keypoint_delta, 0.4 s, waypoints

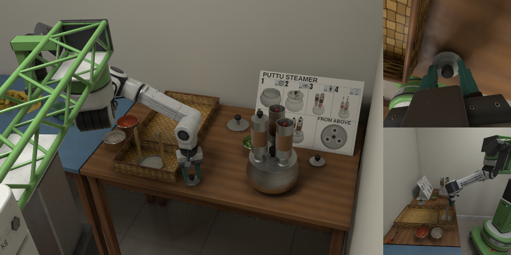R -97 1213 1349, 0 100 0, 99 0 16, 39. Base. Camera 1249, -5 59 81, 100 8 0

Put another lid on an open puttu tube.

R500502500538501506463501494 B500500500
